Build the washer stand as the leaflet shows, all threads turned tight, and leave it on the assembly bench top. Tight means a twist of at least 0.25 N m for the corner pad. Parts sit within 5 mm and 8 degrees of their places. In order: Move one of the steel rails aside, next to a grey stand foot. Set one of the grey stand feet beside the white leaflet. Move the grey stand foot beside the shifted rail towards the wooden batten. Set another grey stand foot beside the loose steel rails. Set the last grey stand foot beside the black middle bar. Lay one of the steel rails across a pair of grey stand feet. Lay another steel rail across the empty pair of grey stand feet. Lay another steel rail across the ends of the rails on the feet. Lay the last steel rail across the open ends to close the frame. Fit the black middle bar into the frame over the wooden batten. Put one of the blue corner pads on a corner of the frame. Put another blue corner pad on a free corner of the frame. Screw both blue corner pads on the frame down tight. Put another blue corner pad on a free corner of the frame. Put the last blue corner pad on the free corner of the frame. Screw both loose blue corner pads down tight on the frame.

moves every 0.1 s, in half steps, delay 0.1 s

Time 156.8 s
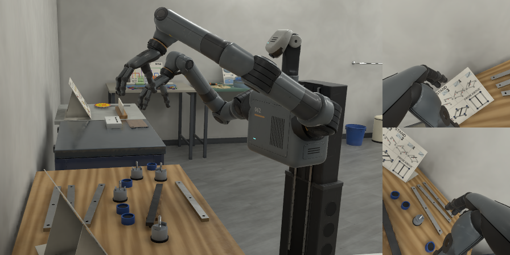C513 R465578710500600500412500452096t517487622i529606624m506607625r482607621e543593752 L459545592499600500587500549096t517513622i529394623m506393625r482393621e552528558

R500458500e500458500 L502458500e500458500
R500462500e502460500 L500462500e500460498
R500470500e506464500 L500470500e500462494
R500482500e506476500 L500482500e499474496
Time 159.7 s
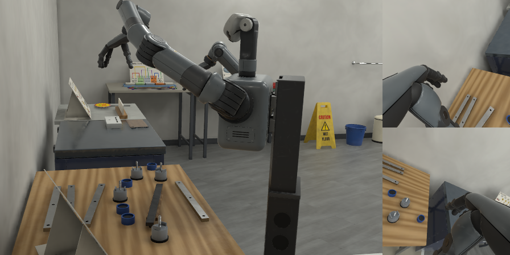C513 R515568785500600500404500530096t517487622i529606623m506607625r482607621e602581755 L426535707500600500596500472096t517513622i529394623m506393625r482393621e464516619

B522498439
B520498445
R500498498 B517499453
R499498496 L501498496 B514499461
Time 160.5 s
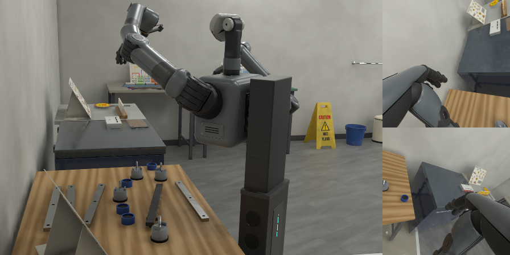C513 R542568798500600500416500554096t517487622i529606623m506607625r482607621e617581748 L436535746500600500585500448096t517513622i529394623m506393625r482393621e451516648

B493499499
B483499500
B473499498
B463500495
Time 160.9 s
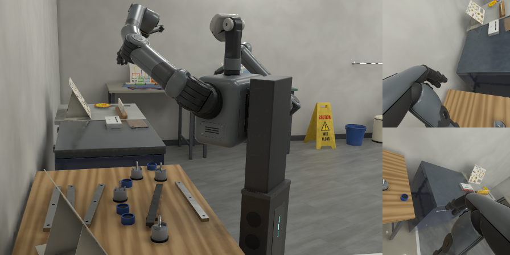C513 R543568797500600500415500553096t517487622i529606623m506607625r482607621e619581747 L437536744500600500585500448096t517513622i529394623m506393625r482393621e453516646

B455500493
B447500494
L505496497 B441500496
B436501496
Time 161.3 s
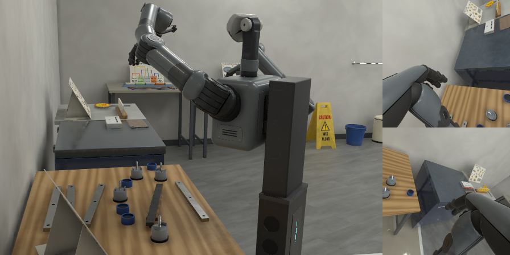C513 R560568787500600500416500554096t517487622i529606623m506607625r482607621e635581737 L454535734500600500585500447096t517513622i529394623m506393625r482393621e469516636

B432501497
B432501498
B432501499
B433501499
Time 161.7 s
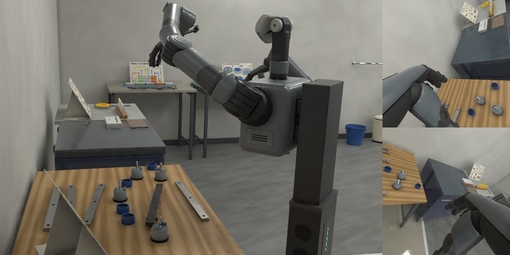C513 R585568771500600501416500554096t517487622i529606623m506607625r482607621e660581721 L478535719500600501585500447096t517513622i529394623m506393625r482393621e493516622

R498500501 B436501500
B441500501
B448500502
B456500501
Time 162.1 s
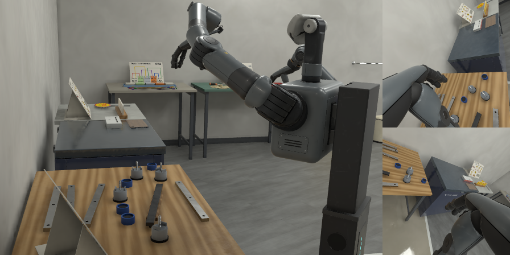C513 R612567755500600501416499554096t517487622i529606623m506607625r482607621e687581703 L505534703500600501585501447096t517513622i529394623m506393625r482393621e520516604

B464500500
B474500500
B484500501
B495500502
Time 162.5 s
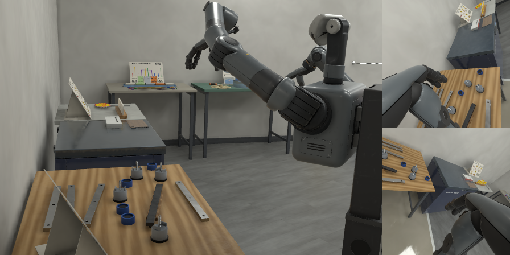C513 R624567747500600501416499554096t517487622i529606623m506607625r482607621e698581697 L517534695500600501585501447096t517513622i529394623m506393625r482393621e531516598

B507500513
B521501531
R489502503 L489504501 B532502551
L482506500 B539503562
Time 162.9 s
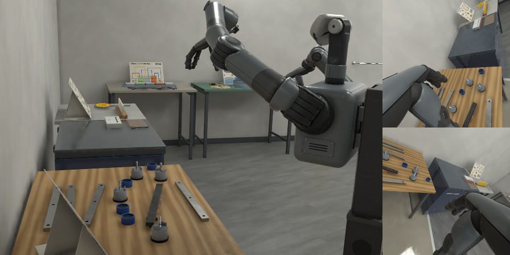C513 R617567748499600501414499551096t517487622i529606623m506607625r482607621e691581701 L512534693499600501586501450096t517513622i529394623m506393625r482393621e528516596

R482500498 B541503562
B538502555
B529502541
B517501523
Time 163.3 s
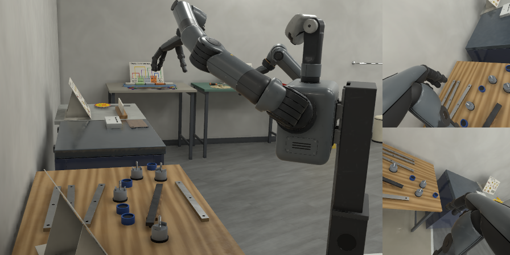C513 R571568751500600500406500535096t517487622i529606623m506607625r482607621e656581718 L478536678500600500594500466096t517513622i529394623m506393625r482393621e514516585

R518498500 L518492500
L518494502
R512498501
hold
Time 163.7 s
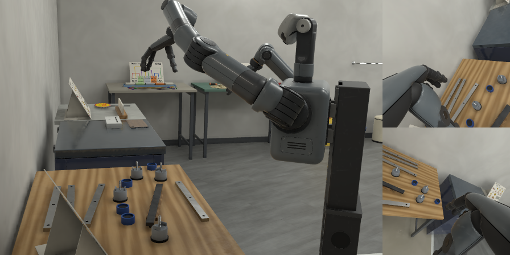C513 R564568751500600500405500532096t517487622i529606623m506607625r482607621e648581721 L474535674500600501595500470096t517513622i529394623m506393625r482393621e511516583

hold
hold
L498500500
hold
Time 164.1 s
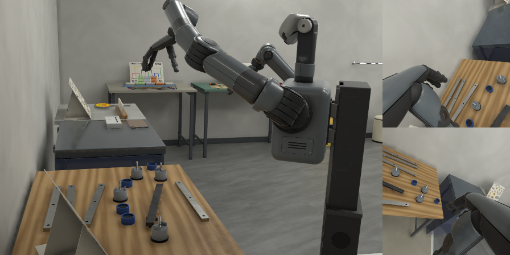C513 R563568751500600500405500532096t517487622i529606623m506607625r482607621e648581721 L472535674500600501595500470096t517513622i529394623m506393625r482393621e511516583

hold
hold
R487516486500496500500
R476536473500494500500t500502501i500498501m500497500r500497500
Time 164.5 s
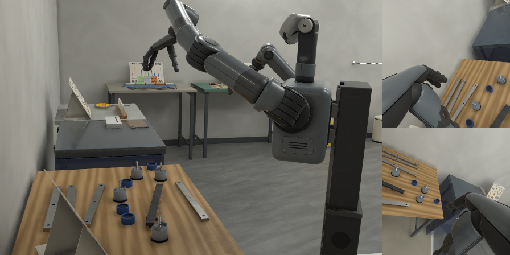C513 R564568751500600500405500531096t517487622i529606623m506607625r482607621e648581721 L473535674500600501595501470096t517513622i529394623m506393625r482393621e511516583

R465558458498490500500t500508502i499492501m500492500r501492500
R456572446498486500500t500511501i499489501m500488500r501488500
R449584438498484501500t500510501i499489500m500488500r501488500
R444590435498484501500t500512500i499489500m500488500r501488500
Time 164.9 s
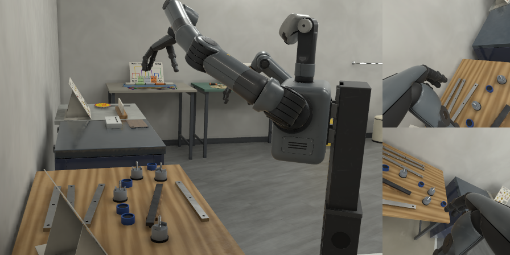C513 R555581741500600500403500523084t517496624i528596625m506598625r483597621e649586718 L473535674500600501595500470096t517513622i529394623m506393625r482393621e511516583

R444590435498484501500t500512500i499488500m500488500r501488500
R443592432498482501500t500512500i499488500m500488500r501488500
R443592432498482501500t500503500i500498500m500499500r500494500e492498506
R445590433498482501500t500513500i499493500m500496500r500496500
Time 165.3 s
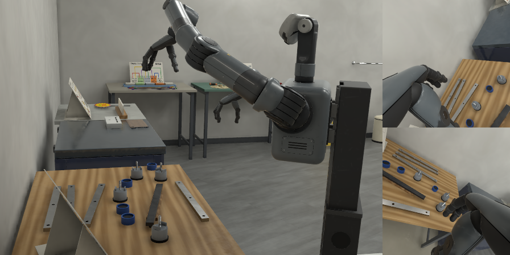C513 R544599729500600498401501512060t517508624i527584625m506585625r484584621e649588717 L473535674500600501595500470096t517513622i529394623m506393625r482393621e511516583

R444592435498482501500t500503500i500498500m500497500
R444590435498484501500t500503500
R442592434498484501500t500508498i500494499m500495499
R442592436498484501500t500499500i500501500m500499500
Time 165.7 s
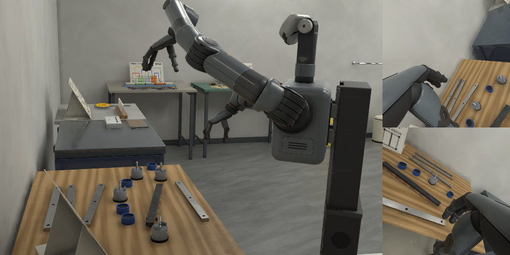C513 R532618714501600497400501499049t517515624i527580625m506581625r484581621e644587720 L473535674500600501595500470096t517513622i529394623m506393625r482393621e511516583

R442592436498482501500i500501500e439540505
R442590436498482501500e436554492
R442592434498482501500
R442592434498482501500
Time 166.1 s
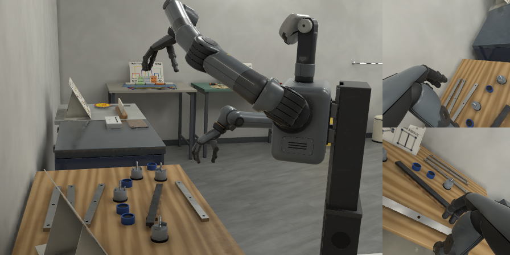C513 R519638701502600495401501486049t517514624i527580625m506580625r484580621e631595722 L473535674500600501595500470096t517513622i529394623m506393625r482393621e511516583

R447588441498482501500
R451582449500484502500
R466566463500492502500
R479548478
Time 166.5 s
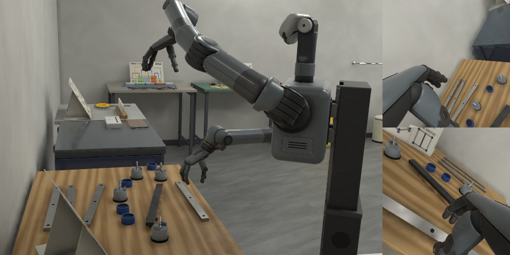C513 R508657688502600494404501473049t517514624i527580625m506580625r484580621e617606717 L473535674500600501595500470096t517513622i529394623m506393625r482393621e511516583

R490526491
hold
hold
hold
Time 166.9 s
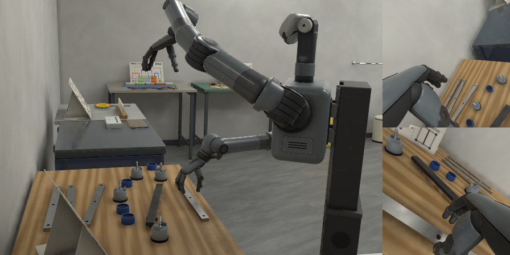C513 R505664684502600494404500472049t517514624i527580625m506580625r484580621e614609714 L473535674500600501595500470096t517513622i529394623m506393625r482393621e511516583

hold
hold
R499518504502498499500
R500534506t500503500i500497500m500497500r500497500
R499544504t500505500i500495500m500495500r500495500
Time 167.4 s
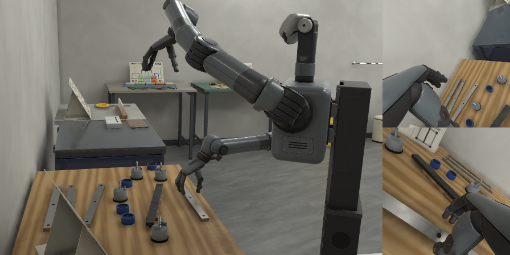C513 R505667685503600495404501471049t517514624i527579625m506579625r484580621e614610714 L473535674500600501595500470096t517513622i529394623m506393625r482393621e511516583

R500542502m500495500
R500526500t500505500i500495500m500495500r500495500
Ri500498500m500499500
Rt500510498i500494499m500497499
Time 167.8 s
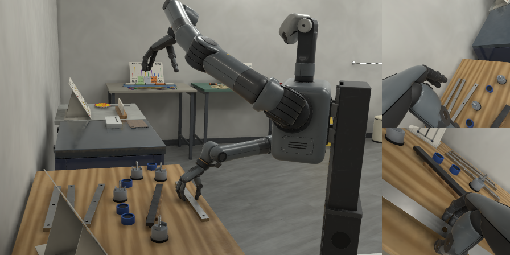C513 R505673686503600495404501471038t517519624i526574625m506574625r485575621e613611713 L473535674500600501595500470096t517513622i529394623m506393625r482393621e511516583

Rt501518496i499490498m500495498r501494500
R500500500t502526493i499485497m500491498r501494500
Rt503526491i499485496m500491498
Rt503526490i499483495m500491498r500495499
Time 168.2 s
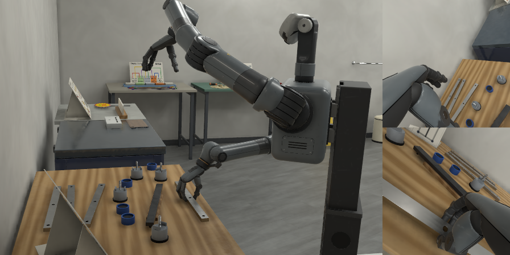C513 R505673686502600495404501471025t517528622i526569624m506570624r485570622e613611712 L473535674500600501595500470096t517513622i529394623m506393625r482393621e511516583

Rt503527490i499483495m500491498r500494498
Ri499482495
hold
Rr500496499
hold
R500498500
R500480506
R497460520
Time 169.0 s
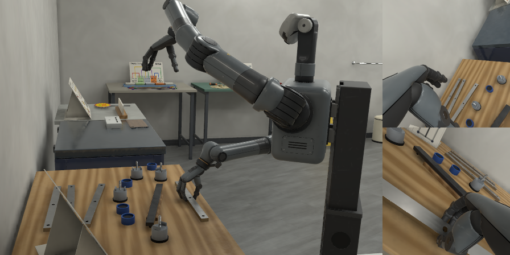C513 R505673686503600495404501471024t517528623i525568624m506569624r485569621e613611713 L473535674500600501595500470096t517513622i529394623m506393625r482393621e511516583

R489448553
R484450582
R479464608500502500500
R478480622
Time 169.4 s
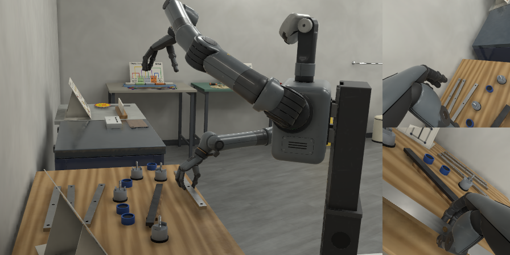C513 R503663699502600495404501471024t517528623i525568624m506569624r485569621e613605718 L473535674500600501595500470096t517513622i529394623m506393625r482393621e511516583

R477492626500502500500
R477496624502502500500
R477498626502502500500
R477502624
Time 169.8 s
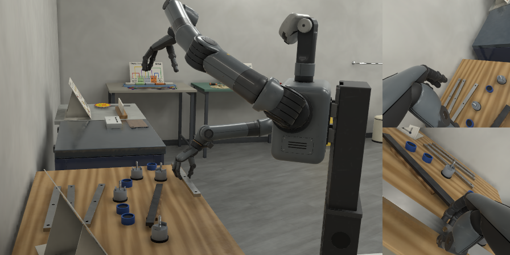C513 R498662726503600495404501473024t517528623i525568624m506569624r485569621e607598724 L473535674500600501595500470096t517513622i529394623m506393625r482393621e511516583

R478516612502502500500
R483530595502502500500
R488536563
R494536533
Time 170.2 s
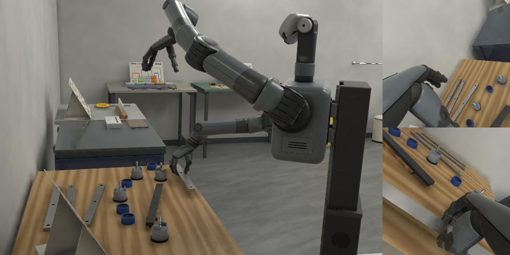C513 R494666748502600494403501474024t517528623i525568624m506569624r485569621e595596724 L473535674500600501595500470096t517513622i529394623m506393625r482393621e511516583

R500524510
hold
hold
hold
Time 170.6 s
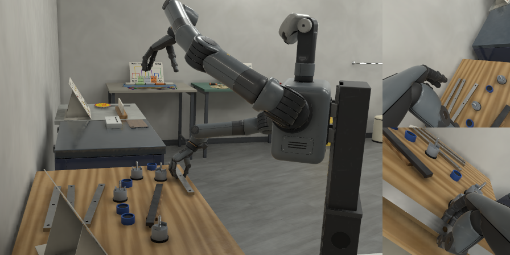C513 R494671751502600495403501474024t517528623i525568624m506569624r485569621e590597722 L473535674500600501595500470096t517513622i529394623m506393625r482393621e511516583

hold
hold
R500500500498502500500
R500504500
R500506500498500500500
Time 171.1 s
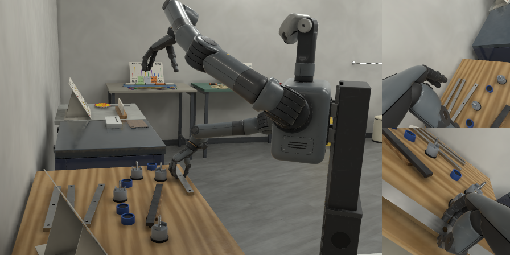C513 R494671751503600494403501475024t517528623i525568624m506569624r485569621e590598722 L473535674500600501595500470096t517513622i529394623m506393625r482393621e511516583

R500506502499500498500
hold
hold
R500498498
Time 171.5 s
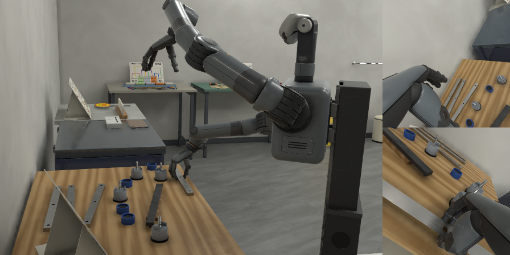C513 R493673751504600493403502475024t517528623i525568624m506569624r485569621e588598722 L473535674500600500595500470096t517513622i529394623m506393625r482393621e511516583

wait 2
R500500500t502514496i499491498m500495499r500498500
Rt500501500i500499500m500499500r500499500
Rt500499500i500501500m500501500r500501500
Rt500499500i500502500m500502500r500502500
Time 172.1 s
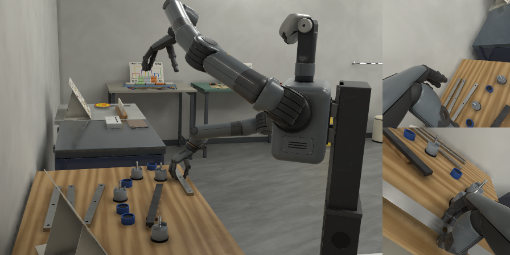C513 R493673751503600493403502475026t517527623i526569624m506569624r485569621e588598722 L473535674500600501595500470096t517513622i529394623m506393625r482393621e511516583

Rt500499500i500502500m500503500r500503500
Rt500498500i500503500m500503500r500503500
Rt500491500i501507500m500507500r499507500
Rm500505500
Ri500503500
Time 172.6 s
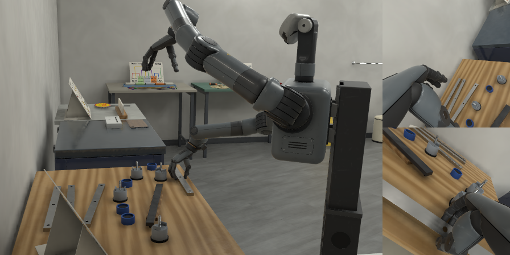C513 R493673751504600493403502475038t517521623i526575624m506575624r485575621e588598722 L473535674500600501595500470096t517513622i529394623m506393625r482393621e511516583

Ri500501500
hold
hold
hold
R500480498
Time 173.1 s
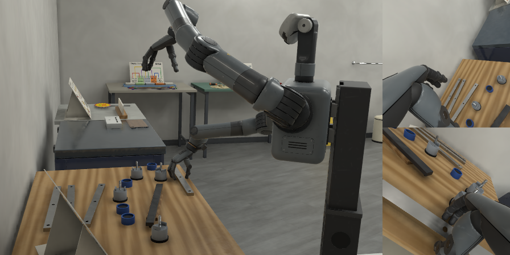C513 R493673751504600493403502475044t517516623i526577624m506577624r485578621e588598722 L473535674500600501595500470096t517513622i529394623m506393625r482393621e511516583

R500458498t500497500i500503500m500503500r500503500
R496432501t500492500i501508500m500509500r499508500
R490416500500502500500t500486500i501513500m500514500r499513500
R480414499500518500500t500487500i501513500m500513500r499513500
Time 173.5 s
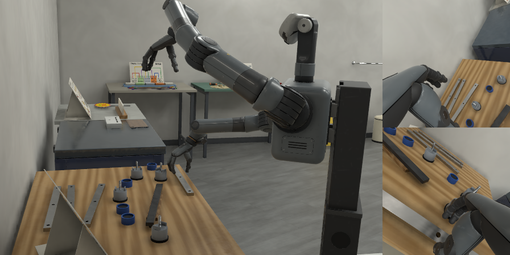C513 R493662751503600494403502475054t517512623i527582625m506582624r484582621e591595724 L473535674500600501595500470096t517513622i529394623m506393625r482393621e511516583

R472428497500536498500
R466450496502554499500
R462468495504566499500
R458484494506570500500
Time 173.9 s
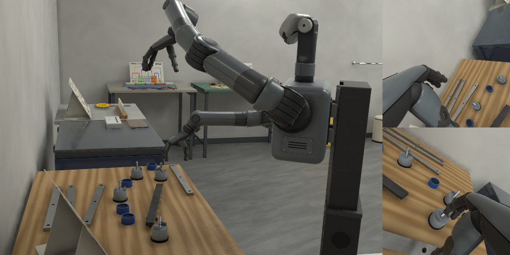C513 R486648751502600495400503505075t517501623i528592625m506592624r483593621e594592727 L473535674500600501595500470096t517513622i529394623m506393625r482393621e511516583

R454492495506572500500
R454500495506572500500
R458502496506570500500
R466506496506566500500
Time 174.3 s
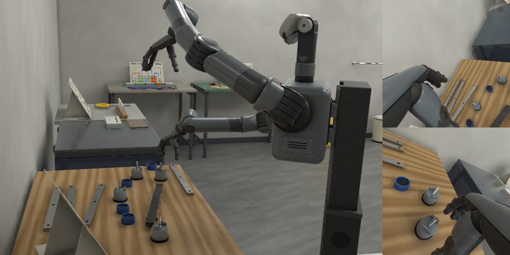C513 R477647750501600498416502555076t517501623i528593625m506593624r483593621e588596723 L473535674500600500595500470096t517513622i529394623m506393625r482393621e511516583

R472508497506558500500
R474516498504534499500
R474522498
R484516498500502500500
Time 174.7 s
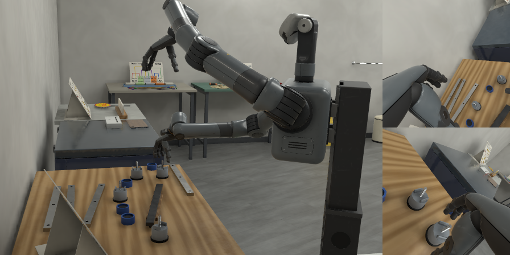C513 R471649750501600501439500579076t517501623i528593625m506593624r483593621e577600715 L473535674500600501595500470096t517513622i529394623m506393625r482393621e511516583

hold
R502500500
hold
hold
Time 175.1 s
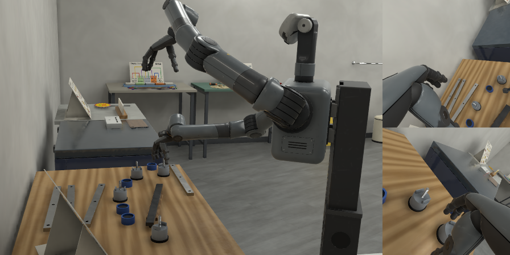C513 R470650750501600501439500580076t517501623i528593625m506593624r483593621e574600713 L473535674500600501595500470096t517513622i529394623m506393625r482393621e511516583

hold
R507482496 L508500508508502492500
R519464490500498500500 L520502517519504482500t500498501i500502501m500503500r500503500
R541456477500484500500 L532502529530506472500t500492502i499508501m500508500r501508500
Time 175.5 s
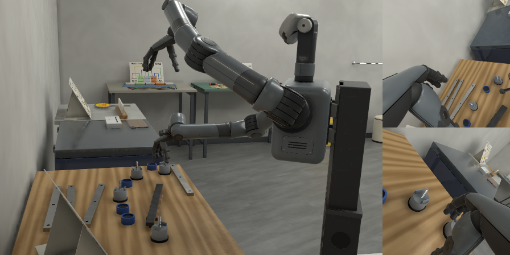C513 R471648749501600501439500580076t517501623i528593625m506593624r483593621e575600714 L474535675504600505595498469096t517513622i529394623m506393625r482393621e511517583

R563460462500466500500 L544502538540508465500t500489501i499511501m500512500r501512500
R584468451499448498500e612492546 L551502546550508455500t500492501i499506500m500511500r501510500
R598474446499436498500e626476548 L552498548557510446500t500495500i500504500m500505500r500505500
R605480442498434500500e630464540 L545488544560508441500t500497500i500502500m500501500r500503500
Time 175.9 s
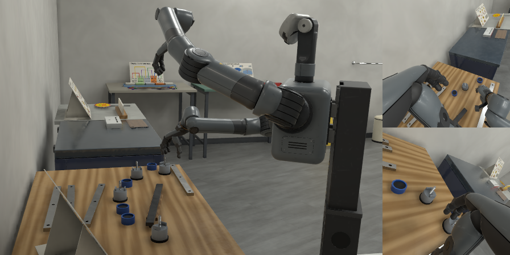C513 R488640739501600502416500554076t517501623i528593625m506593624r483593621e599598724 L486535687538585538588480458080t517502624i528404625m506406625r483406621e504529579

R604484439498438500500 L538478536559504436500t500490501i499507501m500502500
R599488440499442498500 L527466523556496433500t500498500i500501500m500501500r500501500
R590488446499448498500 L517454513552492431500t500493500i500504500m500503500
R570490458499460498500 L506446501551492428500t500503499i500499499m500501500
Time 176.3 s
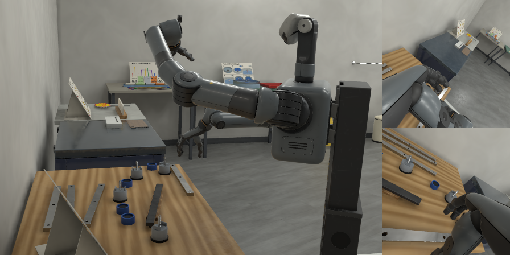C513 R506637729500600502402500519076t517501623i528593625m506593624r483593621e618591728 L493528693564544562577463448072t517497624i528408625m506407625r483407621e500542576

R548494471498472500500 L490444491550490430500i500499500m500499500
R524498485498484500500 L470448480546488429500m500499500
L458452471543488426500
L442458461540486423500
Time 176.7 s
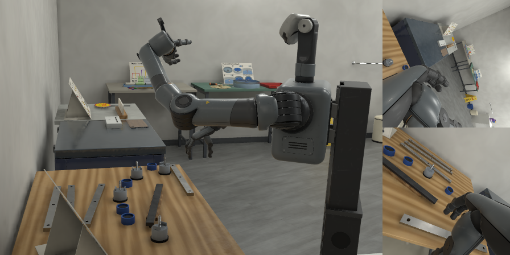C513 R515636723500600502400500501076t517501623i528593625m506593624r483593621e629582729 L488513690564477573554446435075t517499623i528407625m506407625r483407621e499564572

L431462454538484423500t500501500
L424472448536484422500
L419482443536484422500
L411498437534484422500
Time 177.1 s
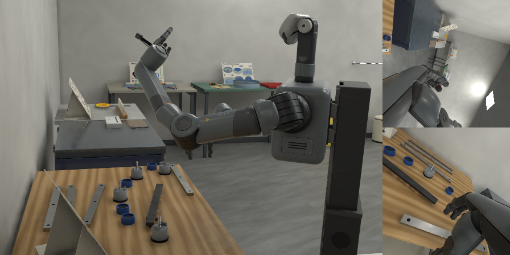C513 R515636723501600502400500501076t517501623i528593625m506593624r483593621e628582729 L473506681534435568533441426076t517499623i528407625m506407625r483407621e501574569

L403514433530484421500
L397532427528484420500
L396548423526484420500
L402562422526484422500
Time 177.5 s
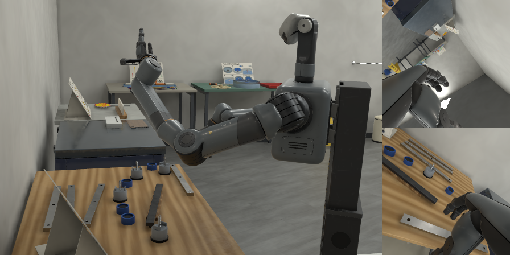C513 R515636723501600502400501501076t517501623i528593625m506593624r483593621e628582729 L450509665481416551508446416076t517500623i528407625m506407625r483407621e504585562

L410572424524484421500
L419588426522484421500
L431602427520486420500
L444616428519486422500
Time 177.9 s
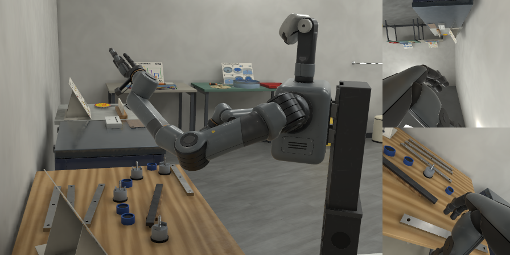C513 R515636723501600502400501501076t517501623i528593625m506593624r483593621e628582729 L430527648432435533492462408076t517500623i528407625m506407625r483407621e505583545

L454626429517486424500
L465630432514486425500
L475630434515486423500
L493632438512486425500
